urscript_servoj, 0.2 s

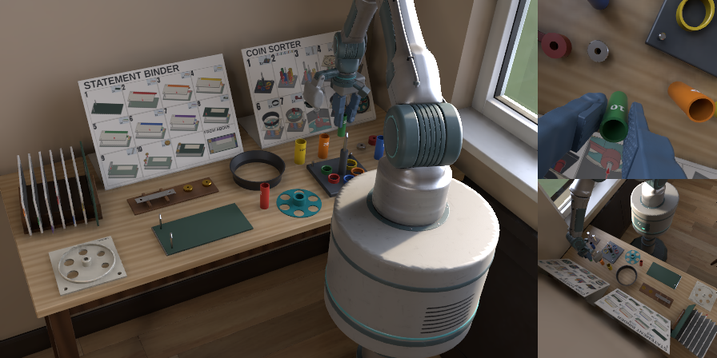R joints 15 53 93 1 33 -24, 608 -150 87, 1 0 -100, -15 99 0, 22. Torso joints 248. Base. Camera -825 689 1076, 74 -32 -59, -37 -93 3
servoj([0.2558, 0.9264, 1.6210, 0.0094, 0.5836, -0.4134])
rq_move(193)
set_torso([0.248])
set_base([0.000, 0.000, 0.0000])

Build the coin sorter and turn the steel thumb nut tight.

servoj([0.2374, 0.8111, 1.7218, 0.0106, 0.5998, -0.4482])
rq_move(215)
set_base([0.000, 0.000, -0.0001])
